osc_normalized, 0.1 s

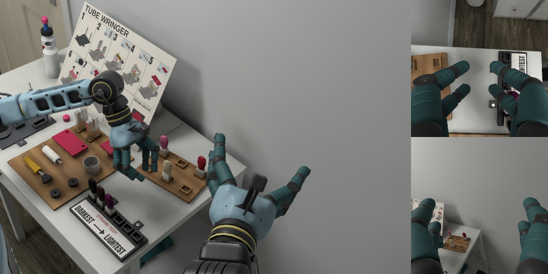R 472 -168 491, 78 62 -7, 61 -78 -13, 112, tips 19 -66 131, 19 66 131, -19 66 131, -19 -66 131. L 459 178 148, 11 -53 -84, -97 -25 3, 26, tips 19 21 131, 19 -21 131, -19 -21 131, -19 21 131. Base. Camera 123 -477 980, 45 56 -69, 83 -56 8

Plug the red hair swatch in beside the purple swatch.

[0.000, 0.000, 0.000, 0.000, 0.000, 0.000, -1.00, 0.000, 0.000, 0.000, 0.000, 0.000, 0.000, 0.000, 0.000, 0.000, 0.000, 0.000, 0.000, 0.138, -0.010, -0.004, 0.003, -0.008, 0.034, 0.54, 0.000, 0.000, 0.000, 0.000, 0.000, 0.000, 0.000, 0.000, 0.000, 0.000, 0.000, 0.000, 0.000, 0.000, 0.000]
